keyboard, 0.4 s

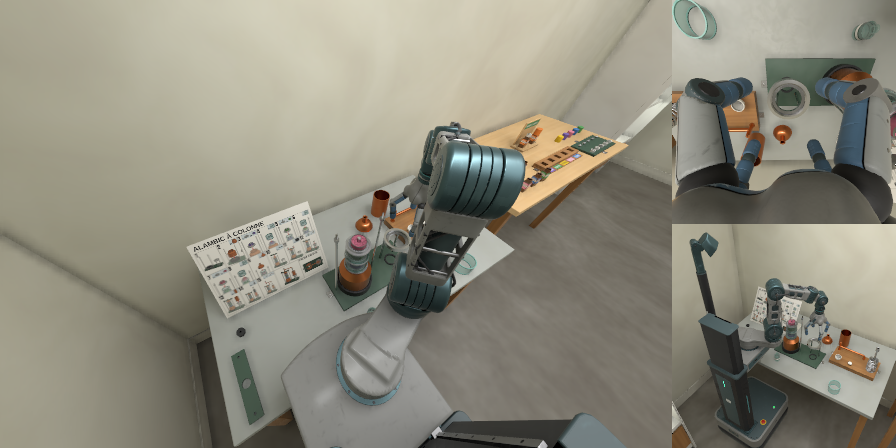R 259 549 515, -1 100 -1, -97 -1 25, 112, tips 0 -66 157, 65 0 157, 0 65 158, -65 0 157. Base. Camera 837, 0 75 67, 100 0 0

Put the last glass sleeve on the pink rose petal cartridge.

> d82 f37 s5
